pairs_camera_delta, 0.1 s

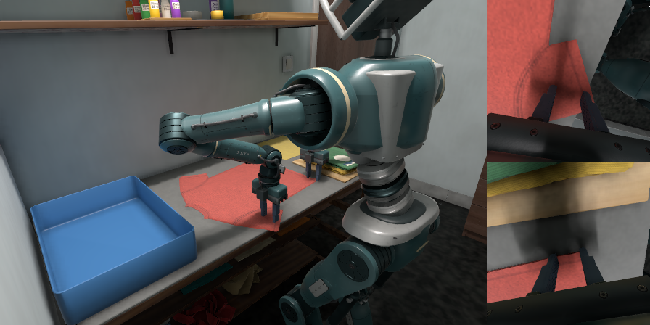R 293 57 1238, 5 92 39, 69 25 -68, 35. L 85 174 968, 4 91 41, 69 27 -67, 40. Base. Camera 570, -4 -92 -40

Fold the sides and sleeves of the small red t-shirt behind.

R: position x=+0 y=+2 z=+1 | L: position x=+0 y=+2 z=+1 | base forward=+0 left=+0 turn_left=+0.0
